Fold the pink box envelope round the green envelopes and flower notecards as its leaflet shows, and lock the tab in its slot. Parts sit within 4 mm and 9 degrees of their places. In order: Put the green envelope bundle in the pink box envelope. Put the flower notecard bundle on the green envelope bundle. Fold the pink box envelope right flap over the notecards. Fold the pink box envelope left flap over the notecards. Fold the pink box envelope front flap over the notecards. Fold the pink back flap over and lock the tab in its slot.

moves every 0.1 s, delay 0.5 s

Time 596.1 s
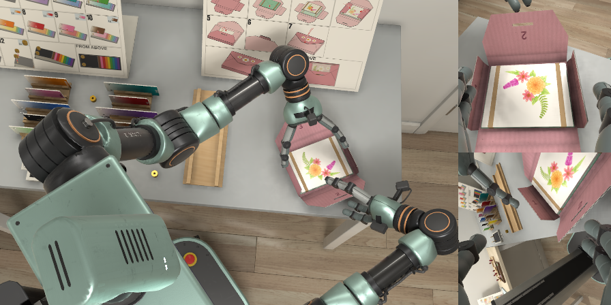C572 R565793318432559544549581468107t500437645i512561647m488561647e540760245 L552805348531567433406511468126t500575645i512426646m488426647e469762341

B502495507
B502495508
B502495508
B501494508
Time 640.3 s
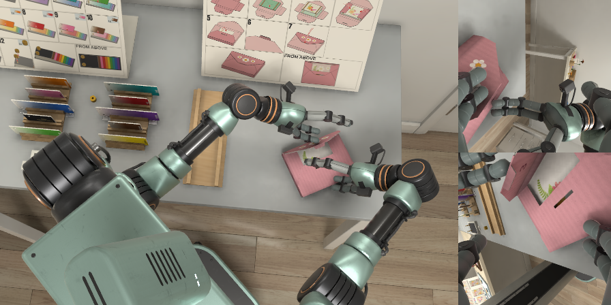C572 R558806335430567525564574478107t500437645i512560647m488562646e548753261 L560792357589544489543410494105t500562646i512440646m488440647e449773311

L501506497
L501505497
Ri500513496 Lm500497499
L500500499
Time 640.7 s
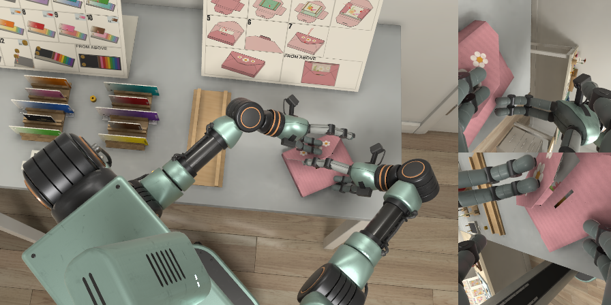C572 R558805335430567525564574478107t500437645i512560647m488562646e548753261 L562798352589544488543410494104t500562646i512440646m488442647e450773306

Ri500514496 Lm500497499
hold
Lm500496500
R500499498
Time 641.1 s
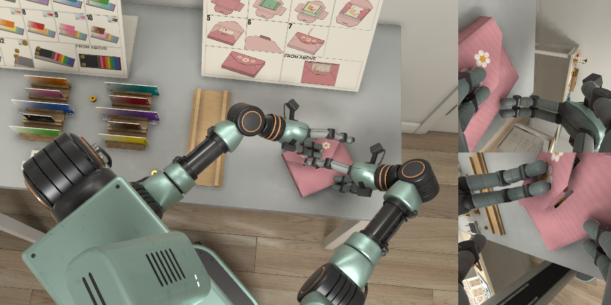C572 R558805335430567525564574478107t500437645i512561647m488562646e548753261 L562801351589544488543410494104t500562646i512440646m488441647e451773305

R500496497
R502495492i500513496
R504497488
R505501486i500505498
R504504487i500497501
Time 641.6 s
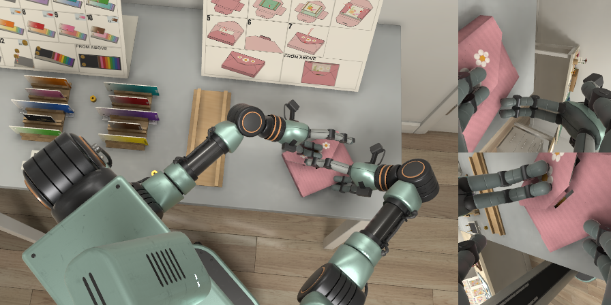C572 R558806335430567525564574478107t500437645i512561647m488562646e548753261 L562802351589544488543410494104t500562646i512440646m488440646e451773305

R502507491i500490503
R501507497i500490503
R499505501i500493502
R498501503
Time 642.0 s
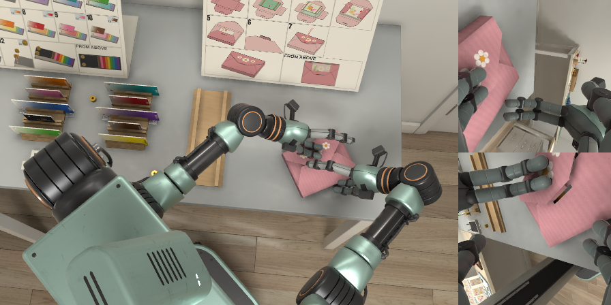C572 R559804333430567525564574478112t500437645i512571644m488562646e547755259 L562802351589544488543410494105t500562646i512440646m488439647e451773305

R497499504
R498498504i500499500
R498499503
R498499502
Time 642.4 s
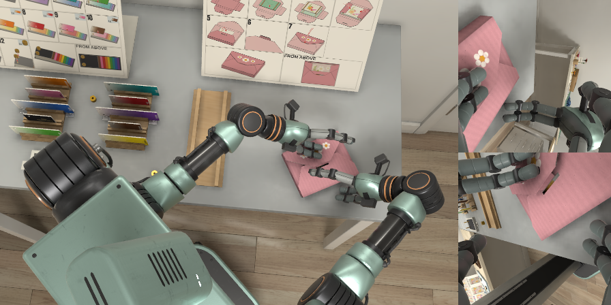C572 R561807329430567525563574478109t500437645i512565646m488562646e548756257 L562802351589544489544410494105t500562646i512440646m488439647e451773305

R498499502 Lm500498499
R498499502
R498499502
R498499502i500499500 L499500499
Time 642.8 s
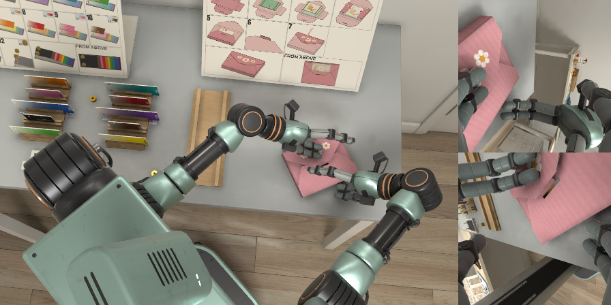C572 R560807331430567525563574478108t500437645i512562647m488562646e548755258 L562802351589544488544410494105t500562646i512440646m488439647e451773305

hold
hold
hold
hold
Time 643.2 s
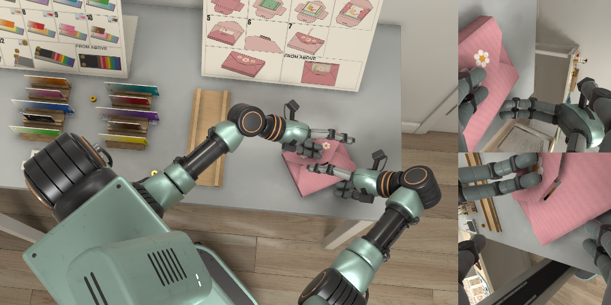C572 R560807332430567525563574478108t500437645i512562647m488562646e548755259 L562802351589544489544410494105t500562646i512440646m488440646e451773305

L500501500m500497500
hold
L500501500
L499501499m500498500
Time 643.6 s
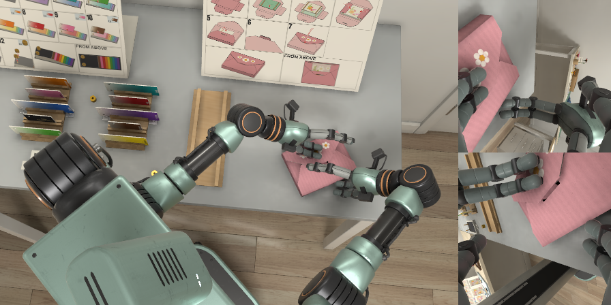C572 R559807333430567525563574478108t500437645i512562646m488562646e548754259 L562802351589544488544410494105t500562646i512440646m488440646e450773305

L499501499
R499499500 L499501499
L500502499
R499499499i500498501 L500503499
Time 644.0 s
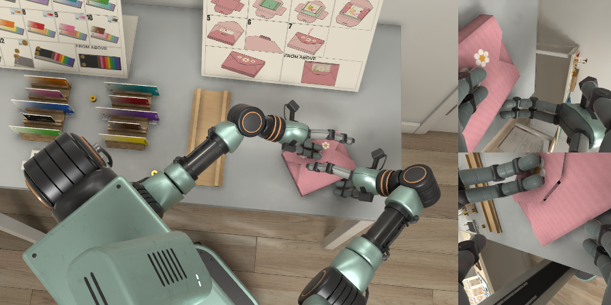C572 R559807333430567525563574478108t500437645i512562646m488562646e548754259 L562802351589544488544410494105t500562646i512440646m488439646e451773305

R500499496
R502500493i500498501 L500500499
R503500492 L500495499
R502499493i500501499 L500491499
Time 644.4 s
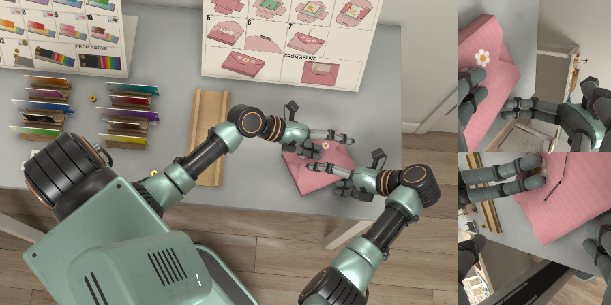C572 R559807333430567525563574478107t500437645i512562646m488562646e548754259 L562803351589544488544410494105t500562646i512440646m488439647e450773305

L500492499
R499499498 Lm500501500
Ri500501500 L499498500
Lm500502500
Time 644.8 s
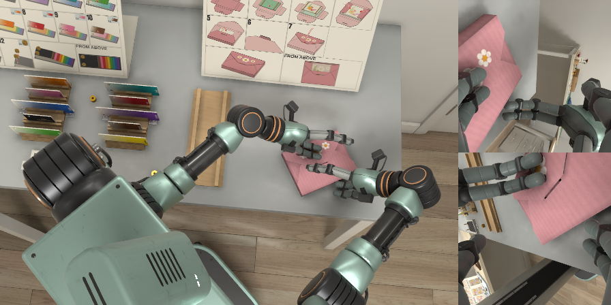C572 R560807332430567525563574478107t500437645i512561647m488562646e548755259 L562803351589544488544410494104t500562646i512440646m488441647e450773305

R500498499t500496500i500504500m500503500 L499498500t500504500i500495500m500497500
R501495498500502500500t500488500i500512500m500511500 L499495501t500513500i500487500m500488500
R501489497500504500500 L498491503t500510500
R502481495500508500500t500493500m500507500 L496484508t500508500i500492500m500492500
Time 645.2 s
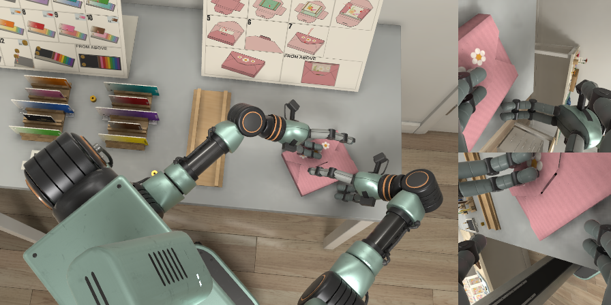C572 R560807330430567525563574478107t500437645i512561646m488562646e548756257 L562801351589544489544410494106t500562646i512440646m488438647e451773304

R502474494500511500500 L494479511
R503471493500513500500 L494477513
R503471493500513500500 L494477512
R502477494500510501500 L495481510
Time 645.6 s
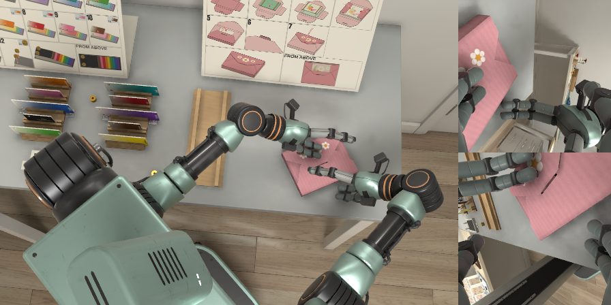C572 R561807330430567525563574477118t500432646i512567647m488567646e548756257 L562800351589544488544410494116t500567646i512434647m488434647e450773305

R501484496500507501500 L496487506
R500492498 L498494503
hold
hold
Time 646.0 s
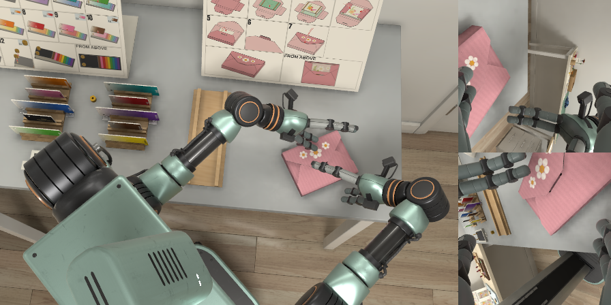C572 R562798328435567535560574469126t500425645i512574646m488574646e544761252 L561793355589544489543410494126t500575646i512426646m488425647e449774309

hold
hold
hold
hold
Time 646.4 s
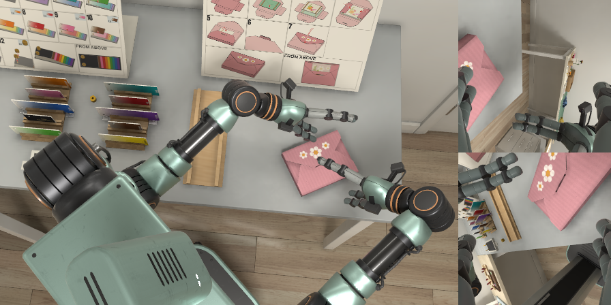C572 R563791327439567542555574462126t500425645i512574646m488574646e542764248 L559788358589544489544410494126t500575646i512426646m488426647e448773312

hold
hold
hold
hold
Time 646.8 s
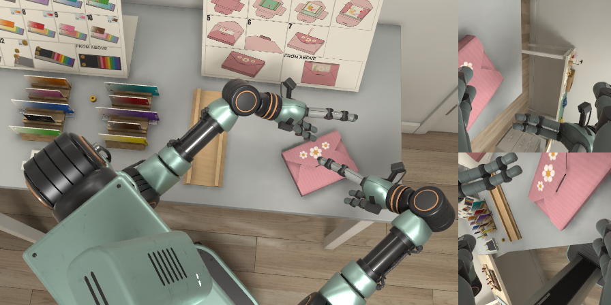C572 R563791327438567542555574462126t500425645i512574646m488574646e542763248 L559788359589544489543410494126t500575646i512426646m488426647e448773313

hold
hold
hold
hold
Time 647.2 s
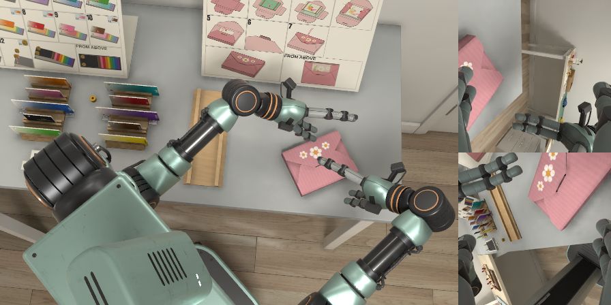C572 R563791327438567542555574462126t500425645i512574646m488574646e542763248 L559788359589544489543410494126t500575646i512426646m488426647e448773313

done
